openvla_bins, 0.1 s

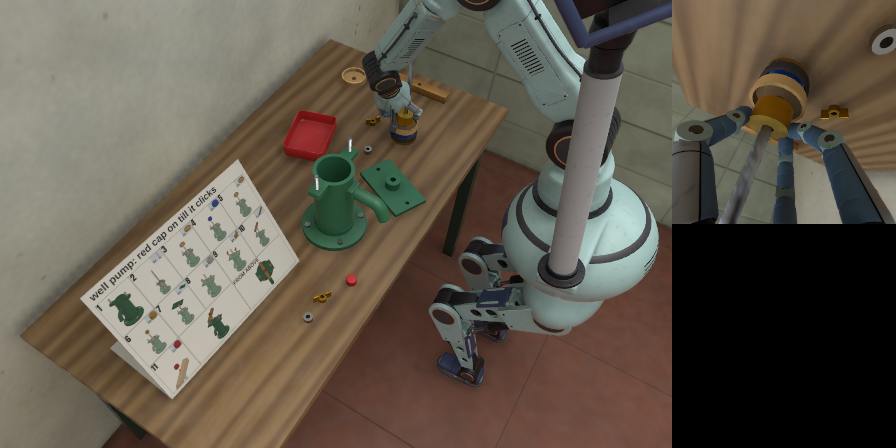R 169 -306 1580, 27 17 95, -85 -42 32, 29, tips 0 -48 147, 7 7 146, -7 7 147. Base. Camera 1897, 0 -60 -80

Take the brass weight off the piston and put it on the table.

128 119 116 128 128 128 25 128 128 128 128 128 128 128 128 128 128 128 128
